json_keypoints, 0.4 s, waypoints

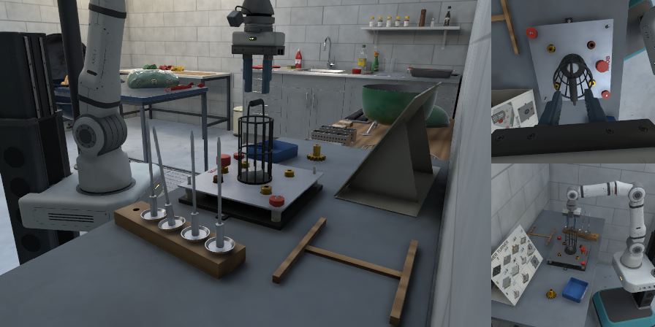R 504 -100 259, -1 0 -100, -92 40 1, 34. Base. Camera 565 -950 356, -9 94 -31, 99 10 1
{"arm": {"points": [504.9, -100.2, 378.7, 529.1, -110.8, 258.5, 479.2, -88.8, 258.9]}, "base": [0.0, 0.0, 0.000]}

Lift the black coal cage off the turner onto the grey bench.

{"arm": {"points": [504.8, -101.2, 331.9, 529.0, -111.8, 211.8, 479.2, -89.8, 212.1]}}
